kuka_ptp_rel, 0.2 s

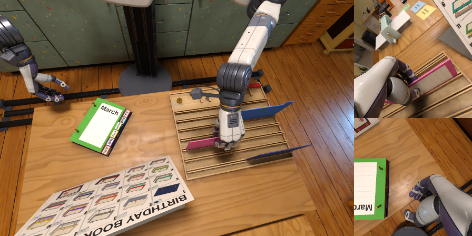R joints 59 49 -62 109 65 -83 104, 529 -153 102, -16 59 -79, 67 -52 -53, 31, tips 15 24 124, 21 70 125, 4 70 125, -13 71 121, -27 73 109. L joints 80 64 -85 88 59 -59 49, 638 431 127, 0 0 -100, -96 -29 0, 14, tips 15 -33 124, 21 -62 125, 4 -62 125, -13 -62 122, -28 -64 109. Torso joints 654. Base. Camera 815 269 656, -40 3 -92, -11 99 8

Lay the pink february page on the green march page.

R: GRIP(30.8)
L: GRIP(6.9)
L: SET_thumb({thumb_x -0.1, thumb_y -6.5, thumb_z 0.9})
L: SET_index({index_x 0.0, index_y 5.3, index_z -0.1})
L: SET_middle({middle_x 0.0, middle_y 6.2, middle_z 0.7})
L: SET_ring({ring_x 0.0, ring_y 4.9, ring_z 0.0})
L: SET_little({little_x 0.0, little_y 5.0, little_z 0.0})
